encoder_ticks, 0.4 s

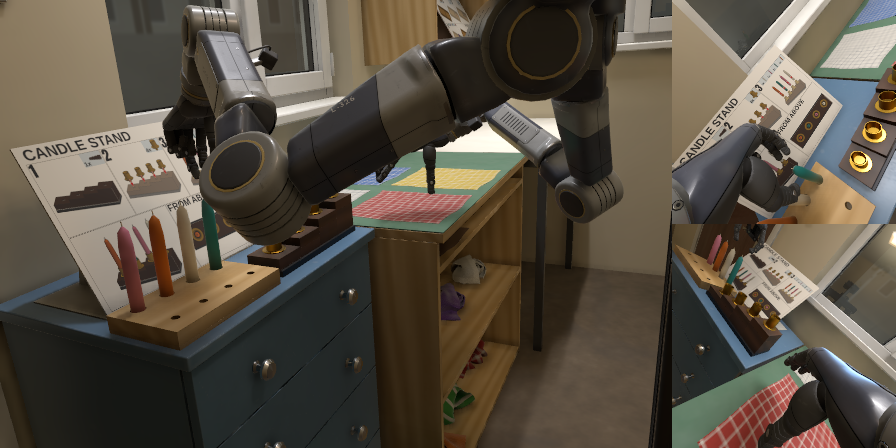R joints 91 24 -55 108 64 -83 -46, 437 -330 842, 27 14 -95, 84 45 31, 96, tips 15 -12 123, 21 106 124, 4 106 125, -13 107 122, -28 104 102. L joints 27 68 -51 83 50 -86 12, 598 118 959, 0 0 -100, -91 42 0, 42, tips 15 -18 124, 24 -75 125, 6 -75 125, -10 -40 66, -21 -39 60. Torso joints 500. Base. Camera -28 791 1121, 48 -83 -29, -87 -48 -8
3080,2316,1418,3273,2781,1108,1529,96,15,-12,123,21,106,124,4,106,125,-13,107,122,-28,104,102,2358,2826,1463,2996,2620,1070,2187,42,15,-18,124,24,-75,125,6,-75,125,-10,-40,66,-21,-39,60,500,0,0,2048

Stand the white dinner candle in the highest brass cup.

3080,2317,1419,3273,2781,1108,1530,96,15,-12,123,21,106,124,4,106,125,-13,107,122,-28,104,102,2430,2803,1472,2962,2647,1100,2085,42,15,-18,124,24,-75,125,6,-75,124,-10,-40,66,-22,-39,59,499,0,0,2048
